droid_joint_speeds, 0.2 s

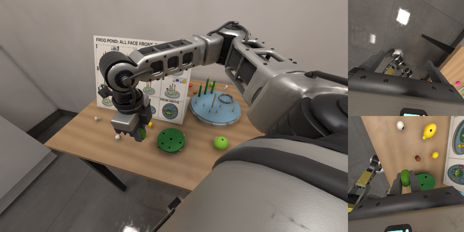R joints 92 40 -91 124 -89 89 -133, 343 -113 82, 0 0 -100, 59 -80 0, 20. L joints 99 71 -89 116 -83 97 -91, 379 310 133, 0 0 -100, 70 -71 0, 110. Torso joints 331. Base. Head -40 47. Camera 102 -51 404, 53 -44 -73, -64 -77 0

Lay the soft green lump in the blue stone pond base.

[0.09, 0.73, 0.11, 0.29, 0.13, 0.11, 0.39, 0.83, 0.00, 0.00, 0.00, 0.00, 0.00, 0.00, 0.00, 0.00, 0.000, 0.000, 0.000, 0.00, 0.00, 0.00]
